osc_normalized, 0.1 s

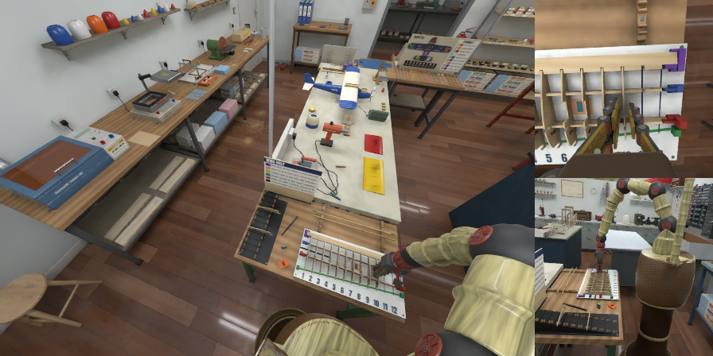R 517 -91 46, -1 0 -100, 27 -96 0, 15. Base. Camera 41 234 1041, 51 36 -78, 58 -82 0

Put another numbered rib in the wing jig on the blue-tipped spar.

[0.000, 0.000, 0.000, 0.000, 0.000, 0.000, 0.74, 0.000, 0.000, 0.000]
